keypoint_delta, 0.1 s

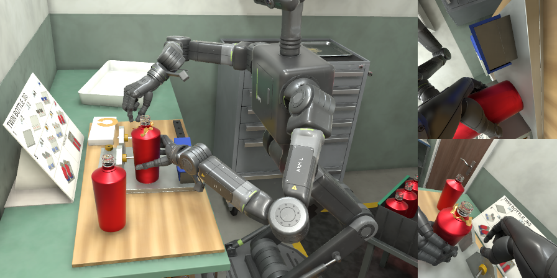R -207 563 1204, -20 97 -17, -73 -26 -63, 2, tips 15 34 125, 16 59 126, 6 44 75, -10 40 66, -22 39 60. L -167 665 1127, -93 34 14, -15 -1 -99, 82, tips 16 4 125, 21 -101 126, 4 -85 126, -13 -88 122, -29 -105 102. Base. Camera 762, 2 46 89, 100 -5 0

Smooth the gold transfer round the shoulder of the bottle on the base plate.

R500500500503501503496499497t500500499i500500499m500500500r500500500l501500500 L500500500503501526496500475t503439491i499530503m500517496r500499500l501504502 B500500500
